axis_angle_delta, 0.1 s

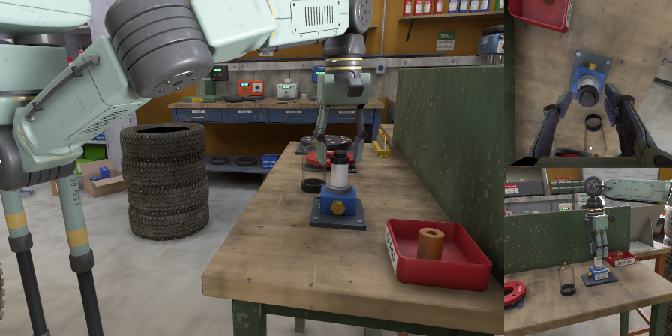R 680 310 1005, 0 0 -100, -89 -46 0, 56. Camera 826 -339 1157, -44 86 -27, 89 45 -2

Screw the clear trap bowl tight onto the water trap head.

position: 0.1 -0.1 0.3; rotation: 0.00 0.00 1.00 2.0
